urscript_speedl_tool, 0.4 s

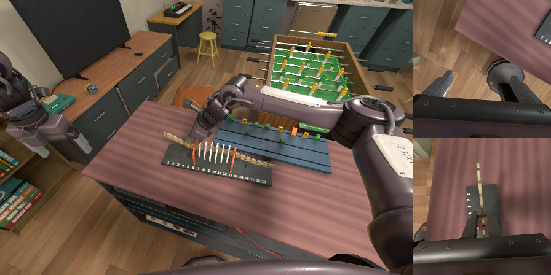R -67 521 434, -52 85 12, 22 -1 97, 17. L -410 411 293, 0 100 0, 99 0 11, 110. Base. Head -7 50. Camera 677, 0 77 64, 100 0 0

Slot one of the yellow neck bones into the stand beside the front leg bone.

speedl(in_tool([-0.012, 0.001, 0.025, 0.00, 0.00, 0.00]), a=5) # right
rq_move(255) # right
speedl(in_tool([0.000, 0.000, 0.000, 0.00, 0.00, 0.00]), a=5) # left
rq_move(0) # left
set_base([0.000, 0.000, 0.000])
set_head([0.00, 0.00])
